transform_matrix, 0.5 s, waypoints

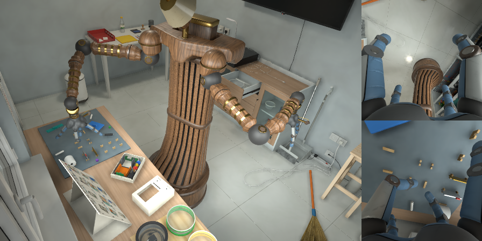R 630 -411 84, 0 1 -100, 70 71 1, 33, tips 0 -27 177, 142 0 161, 0 25 176, -142 0 161. L -153 714 211, 0 -1 -100, 66 75 0, 195, tips 0 110 179, 110 0 179, 0 -110 179, -110 0 179. Base. Camera 1322 836 1279, -66 -42 -62, -58 82 6
right matrix: -0.710 0.704 0.003 0.630 0.704 0.710 0.006 -0.411 0.002 0.006 -1.000 0.084; gripper: 0.033; thumb: 0.000 -0.027 0.177; index: 0.142 0.000 0.161; middle: 0.000 0.025 0.176; ring: -0.142 0.000 0.161
left matrix: -0.751 0.660 0.001 -0.153 0.660 0.751 -0.005 0.714 -0.004 -0.003 -1.000 0.211; gripper: 0.195; thumb: 0.000 0.110 0.179; index: 0.110 0.000 0.179; middle: 0.000 -0.110 0.179; ring: -0.110 0.000 0.179
base: 0.000 0.000 0.000

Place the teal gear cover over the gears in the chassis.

right matrix: -0.188 0.982 -0.001 0.635 0.982 0.188 0.004 -0.617 0.004 0.000 -1.000 0.082; gripper: 0.043; thumb: 0.000 -0.031 0.179; index: 0.145 0.000 0.158; middle: 0.000 0.032 0.178; ring: -0.147 0.000 0.157
left matrix: -0.751 0.660 0.000 -0.153 0.660 0.751 -0.004 0.714 -0.003 -0.003 -1.000 0.211
